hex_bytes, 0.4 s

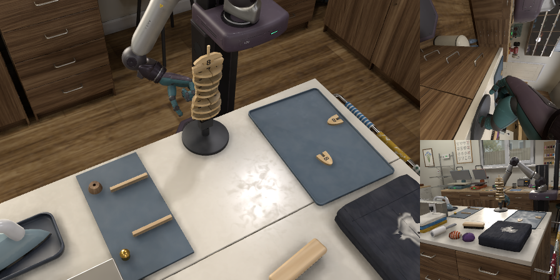R -50 1033 1036, 38 64 -67, 87 -1 49, 37, tips 15 11 124, 15 82 125, 6 44 74, -10 40 66, -21 39 59. Base. Camera 1950, 1 75 66, 100 -1 0

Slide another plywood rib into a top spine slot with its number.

800800800800800800B447FF82E8008007AE800800800800800800800800800800800800800
